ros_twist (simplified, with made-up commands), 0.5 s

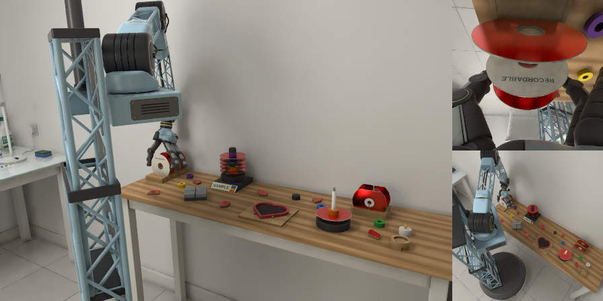R 288 573 877, -27 -18 -95, 53 -85 1, 119, tips 0 -74 176, 30 123 159, 0 68 178, -30 123 158. Camera -195 -1181 1403, 42 87 -25, 90 -44 -3

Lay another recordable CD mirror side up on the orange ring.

twist: {linear: {x: 0.000, y: 0.001, z: 0.018}, angular: {x: 0.00, y: 0.00, z: 0.00}}
gripper: {position: 0.102}
thumb: {thumb_x: 0.000, thumb_y: 0.005, thumb_z: 0.000}
index: {index_x: 0.000, index_y: -0.008, index_z: 0.005}
middle: {middle_x: 0.000, middle_y: -0.005, middle_z: 0.001}
ring: {ring_x: 0.000, ring_y: -0.012, ring_z: 0.008}
